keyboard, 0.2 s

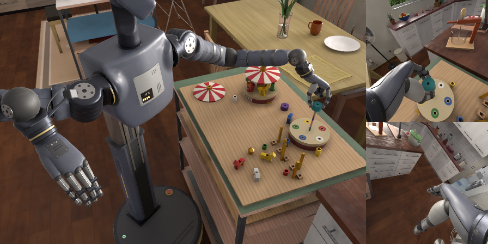R -271 574 440, 0 100 0, 76 0 -65, 96, tips 15 -12 123, 21 106 124, 4 106 125, -13 107 122, -28 104 102. L 531 836 1006, -5 92 -39, -99 0 12, 32, tips 15 -22 125, 24 -68 125, 6 -69 125, -10 -43 55, -22 -42 50. Base. Camera 1903, -4 67 74, 100 5 0

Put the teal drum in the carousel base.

L> f23 x15
